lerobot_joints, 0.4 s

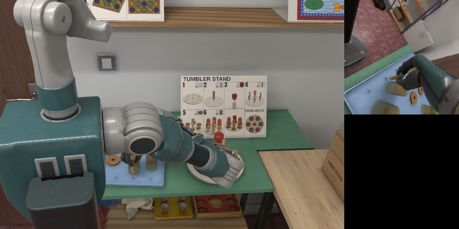R joints 11 50 -27 107 84 -74 -85, 405 -170 1000, 19 6 -98, -27 96 0, 5, tips 15 35 124, 24 55 126, 6 57 125, -9 41 57, -22 41 52. Torso joints 917. Base. Camera -535 -111 1867, 81 -18 -56, -19 -98 4
{"j1.pos": 11.3, "j2.pos": 49.9, "j3.pos": -26.5, "j4.pos": 106.6, "j5.pos": 83.8, "j6.pos": -73.8, "j7.pos": -84.7, "grip.pos": 6, "thumb_x.pos": 15.2, "thumb_y.pos": 35.2, "thumb_z.pos": 124.2, "index_x.pos": 24.4, "index_y.pos": 55.0, "index_z.pos": 125.5, "middle_x.pos": 6.5, "middle_y.pos": 56.5, "middle_z.pos": 124.9, "ring_x.pos": -9.5, "ring_y.pos": 41.1, "ring_z.pos": 57.0, "little_x.pos": -21.6, "little_y.pos": 41.0, "little_z.pos": 51.7, "t1.pos": 917.3, "forward.pos": 0.0, "left.pos": 0.0, "turn_left.pos": 0.0}

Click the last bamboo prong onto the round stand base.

{"j1.pos": -3.1, "j2.pos": 58.9, "j3.pos": -13.1, "j4.pos": 110.5, "j5.pos": 86.3, "j6.pos": -63.1, "j7.pos": -74.4, "grip.pos": 0, "thumb_x.pos": 16.2, "thumb_y.pos": 46.2, "thumb_z.pos": 121.2, "index_x.pos": 22.5, "index_y.pos": 49.0, "index_z.pos": 123.5, "middle_x.pos": 6.2, "middle_y.pos": 51.5, "middle_z.pos": 122.4, "ring_x.pos": -10.5, "ring_y.pos": 42.0, "ring_z.pos": 56.4, "little_x.pos": -21.5, "little_y.pos": 41.7, "little_z.pos": 51.2, "t1.pos": 917.4, "forward.pos": 0.1, "left.pos": 0.0, "turn_left.pos": 0.0}
